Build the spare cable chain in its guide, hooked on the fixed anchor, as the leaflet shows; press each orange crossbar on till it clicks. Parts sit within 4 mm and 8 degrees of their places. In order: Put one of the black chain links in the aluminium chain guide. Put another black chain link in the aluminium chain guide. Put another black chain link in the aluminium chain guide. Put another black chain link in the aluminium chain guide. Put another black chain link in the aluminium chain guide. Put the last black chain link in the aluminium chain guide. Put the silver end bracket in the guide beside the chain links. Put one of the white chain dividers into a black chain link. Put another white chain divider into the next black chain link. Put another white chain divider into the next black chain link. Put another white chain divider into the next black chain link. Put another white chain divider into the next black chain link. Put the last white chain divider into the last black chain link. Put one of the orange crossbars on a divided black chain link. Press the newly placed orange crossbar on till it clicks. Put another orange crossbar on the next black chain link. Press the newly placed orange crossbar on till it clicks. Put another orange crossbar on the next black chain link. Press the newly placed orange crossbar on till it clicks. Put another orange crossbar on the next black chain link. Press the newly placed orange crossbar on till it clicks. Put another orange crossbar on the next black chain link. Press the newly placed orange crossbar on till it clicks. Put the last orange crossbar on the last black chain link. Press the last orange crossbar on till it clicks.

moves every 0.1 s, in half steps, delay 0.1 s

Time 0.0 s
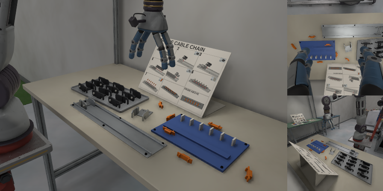C524 R506552437500600501430499571126t518426647i518574647m482574647r482426647e415467421

hold
B500496500
B500486500
B500471499
B500457499
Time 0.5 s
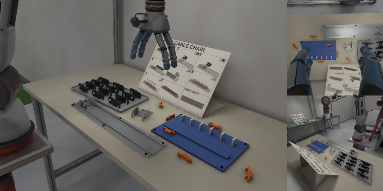C524 R509552435500600500430500571126t518426647i518574647m482574647r482426647e416467420

B500446499
B500440499
B499437499
B499438499
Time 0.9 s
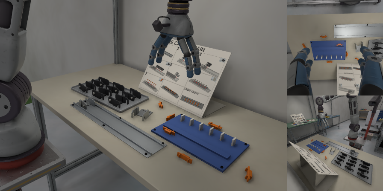C524 R525552418500600501430500571126t518426647i518574647m482574647r482426647e431467405

B500442499
B501451499
B500463499
B500477499
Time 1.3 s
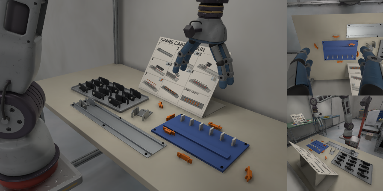C524 R541552401500600501430499572126t518426647i518574647m482574647r482426647e448467387

hold
hold
hold
hold
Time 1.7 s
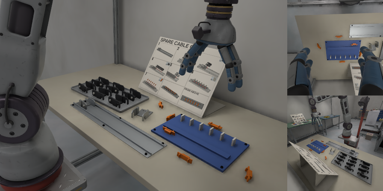C524 R544552398500600501430499572126t518426647i518574647m482574647r482426647e452467383

hold
R500502502
R492506515500506500500t500504500i500496500m500496500r500504500
R483514532500512500500t500507500i500493500m500493500r500507500
R471526560500522500500t500510500i500490500m500490500r500510500
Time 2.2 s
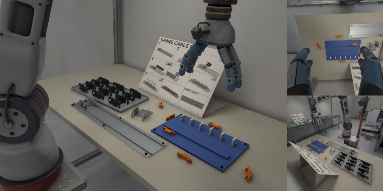C524 R543552399500600501431499573126t518427647i518573647m482573647r482427647e452467383

R459538581500532500500t500510500i500490500m500490500r500510500
R451544598500538500500t500509500i500490500m500490500r500510500
R448546601500540500500t500507500i500489500m500489500r500511500
R448548605502540500500t500505500i500489500m500489500r500511500
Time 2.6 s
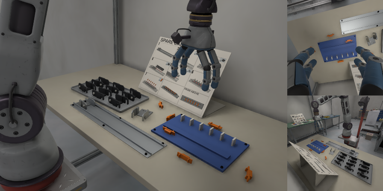C524 R536559415500600500448500585105t518440647i518560647m482560647r482440647e449467387

R446546603502540500500t500505500i500489500m500489500r500511500
R446546603502540500500t500506500i500489500m500489500r500511500
R448546603502540500500t500507500i500491500m500491500r500509500
R448548605502540500500t500508500i500496500m500496500r500504500
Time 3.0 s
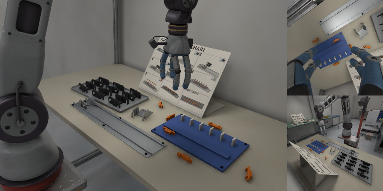C524 R524569437500600500475500597085t518447647i518547647m482547647r482453647e449467393

R448548605502540500500t500509500i500497500m500497500r500503500
R448546603502540500500t500500499i500495500m500495500r500505500
R448546603502540500500t500509499i500480497m500480497r500520497
R448546603502540500500t500499500i500499500m500499500r500501500
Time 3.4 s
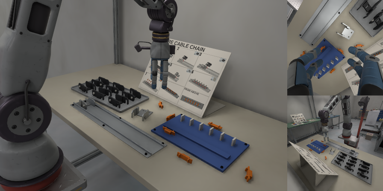C524 R513579458500600500503500600070t518455647i518542647m482542647r482458647e451470403

R448546605500540500500t500503500i500504500m500504500r500496500
R448546605502540500500t500503500i500507501m500507501r500493501
R448546605502540500500t500502500i500505500m500505500r500495500
R448546603502540500500
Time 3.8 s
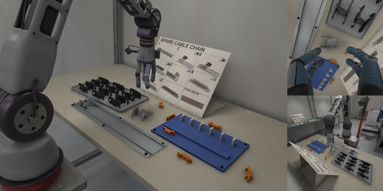C524 R502589480500600499532500595065t518458646i518539647m482539647r482461647e453475417

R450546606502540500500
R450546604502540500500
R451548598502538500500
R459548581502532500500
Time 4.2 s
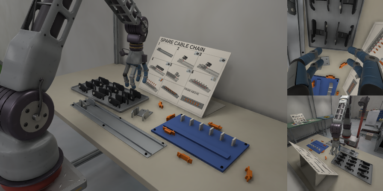C524 R491599502500600499558500582066t518459647i518541647m482541647r482459647e453483433

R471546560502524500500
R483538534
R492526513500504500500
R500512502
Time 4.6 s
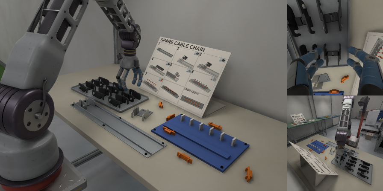C524 R484608515500600500571500570066t518459647i518541647m482541647r482459647e452491444

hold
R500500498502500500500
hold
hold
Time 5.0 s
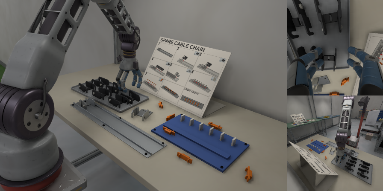C524 R484610516500600500572500570066t518459647i518541647m482541647r482459647e452492445

R502500498t500502500i500498500m500498500r500502500
R507498495500502500500t500505500i500495500m500495500r500505500
R510498487500504500500t500509500i500491500m500491500r500509500
R513498482500506500500t500511500i500489500m500489500r500511500
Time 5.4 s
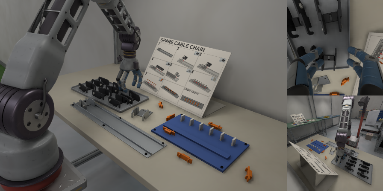C524 R485610515500600500572500569063t518461647i518540647m482540647r482460647e452492444

R515500480500506500500t500511500i500488500m500488500r500512500
R519500481500506500500t500511500i500488500m500488500r500512500
R519500481500506500500t500511500i500488500m500488500r500512500
R517498480500508500500t500507498i500490497m500490497r500510497
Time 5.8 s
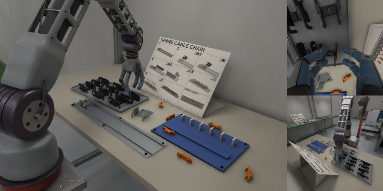C524 R488610511500600500575500566037t518474647i518527647m482527647r482473647e454490442

R515498480500508500500t500501500i500499500m500499500r500501500
R515498482500506500500t500501500i500499500m500499500r500501500
R512500486500504500500t500505499i500493499m500493499r500506499
R507500491t500516494i500477491m500477491r500523491
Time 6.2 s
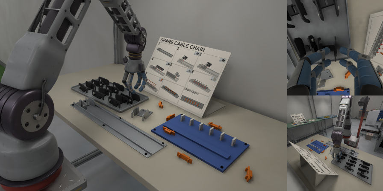C524 R491609507500600500578500563024t518480646i518520646m482520646r482480646e455489440

R505500495t500500501i500499501m500499501r500501501
Rt500496502
Ri500512505
hold
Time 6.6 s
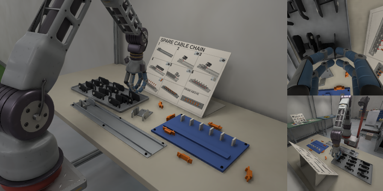C524 R492609506500600500579500562011t518485646i518512645m482512645r482487645e456489439

R500502500m500502500r500498500
R500510502498502500500
R500520502
R498526502
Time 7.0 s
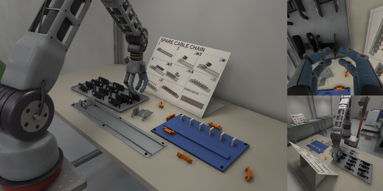C524 R492610506500600500579500561019t518482646i518518647m482517647r482482647e456489439

R498524500t500501500i500498500m500498500r500502500
R500518500t500505500i500495500m500495500r500505500
R500510500
Rt500505500i500495500m500495500r500505500
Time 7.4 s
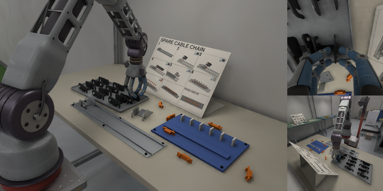C524 R492615506500600499579501561017t518484646i518516647m482516647r482484647e457491442

Rt500505500i500494500m500495500r500505500
Rt500505500m500495500r500505500
Rt500505500i500494500m500495500r500505500
Rt500499500i500499499m500495500r500505500
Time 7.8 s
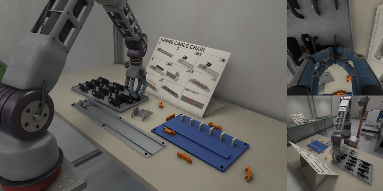C524 R492615506500600500579500561006t518489647i518511647m482510647r482490647e457492442

Rt500502500i500497499m500499500r500503500
R502498500t500513494i500482491m500484492r500515492
R500486500t500524488i500468482m500471482r500529482
R500470500t500530481i500459471m500462472r500538472
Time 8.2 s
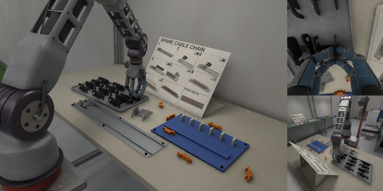C524 R492615506500600499579501561004t518491647i518510647m482508647r482493647e457492442

R494446497t500528482
R485432490t500527483i500459471r500536474
R459438474m500462472r500535475
R434460458500498500500t500526484i500459472
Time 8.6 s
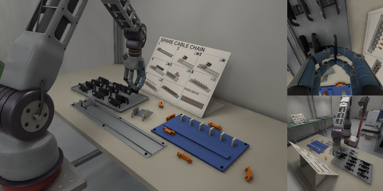C524 R490603505500600500579500561002t518493646i518510647m482508646r482494645e454487437

R408480442500496500500
R393494431500494500500
R388500426
R391502429498496500500
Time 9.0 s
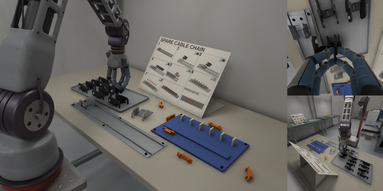C524 R470600492501600500577499564002t518493646i518510647m482508646r482494645e443477426

R408512442498496500500
R432520457
R461524474500498502500
R483520489
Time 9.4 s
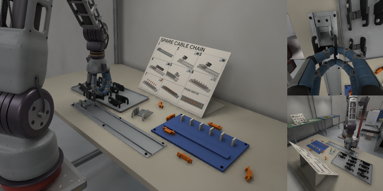C524 R453602481501600500576499565002t518493646i518510647m482508646r482494645e434471418

R496514497
hold
hold
hold
Ri500459471r500535476
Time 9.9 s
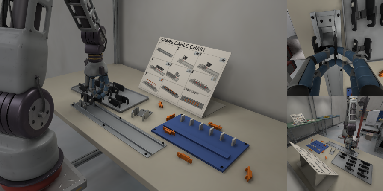C524 R452605480501600500576500565002t518493646i518510647m482508646r482494645e434472418

hold
R500500502
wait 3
R498500500502498498500
R498500500507498495500
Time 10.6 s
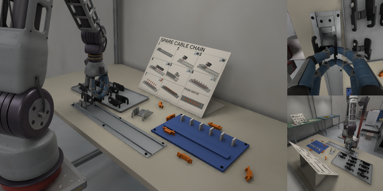C524 R452605480501600500576500566002t518493646i518510647m482508646r482494645e434472419

R496500499509498491500
R496502497509498491500
R496502497509498491500
R498502498509498493500
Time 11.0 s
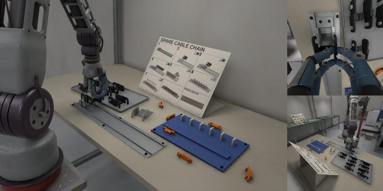C524 R452605480506600506574491566002t518493646i518510647m482508646r482494645e432471416

hold
hold
Rt500525485m500461471
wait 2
R500502502i500458470r500534477
R500506502500500498500
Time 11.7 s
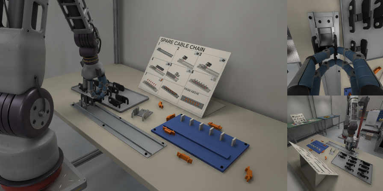C524 R451605480508599509573488567002t518493646i518510647m482508646r482494645e431470415

R500510500
R500510500
R500512500
R500512500
